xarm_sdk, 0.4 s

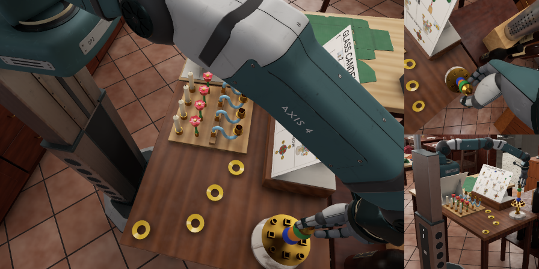R 646 -254 294, -59 -12 -80, 78 16 -60, 41, tips 15 19 124, 21 75 126, 4 75 125. Base. Camera 476 -380 799, -15 50 -86, 98 21 -5
arm.set_servo_cartesian([645.6, -253.8, 293.6, -143.1, 0.1, 101.7])
arm.set_gripper_position(365)
arm.move_thumb(15.5, 18.7, 124.1)
arm.move_index(21.1, 74.9, 125.5)
arm.move_middle(4.0, 74.9, 125.1)
base.move(0.0, 0.0, 0.0)

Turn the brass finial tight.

arm.set_servo_cartesian([642.7, -251.0, 293.8, -143.1, 0.2, 152.9])
arm.set_gripper_position(371)
arm.move_thumb(15.6, 18.2, 124.1)
arm.move_index(21.1, 74.8, 125.6)
arm.move_middle(4.0, 75.0, 125.0)
